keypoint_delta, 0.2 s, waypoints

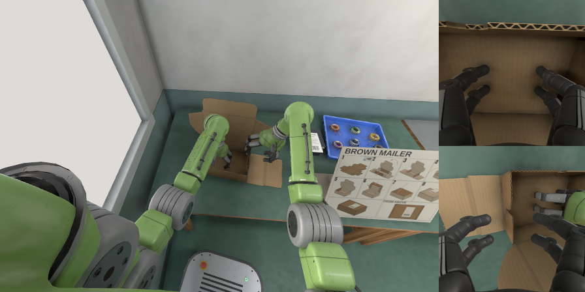R 155 622 422, -34 94 8, -92 -35 20, 58, tips 18 -36 136, 18 37 138, -18 38 138, -18 -37 138. L -9 732 449, 1 100 2, -98 1 21, 69, tips 19 44 146, 18 -42 146, -18 -44 146, -18 46 146. Base. Camera 1529, 0 80 60, 100 0 0

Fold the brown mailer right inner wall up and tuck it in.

R540484493505502498496500500t500498502i500501502m500501502r500499502 L499519496491501497508500494t500501500i500492503m500501500r500492502 B500500500
